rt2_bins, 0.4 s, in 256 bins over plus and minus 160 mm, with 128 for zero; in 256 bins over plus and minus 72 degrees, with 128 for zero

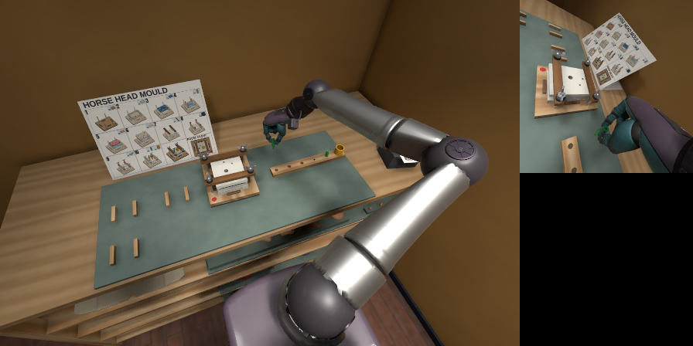R 574 -116 166, 0 -1 -100, 70 72 -1, 0, tips 15 36 124, 16 59 126, 6 44 67, -10 41 59, -21 41 54. Base. Camera 13 127 751, 59 -20 -78, -32 -95 0

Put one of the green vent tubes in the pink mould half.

0 141 214 142 127 128 173 255 128 128 128 128 128 128 128 128 128 128 128 128 128 128 128 128 128 128
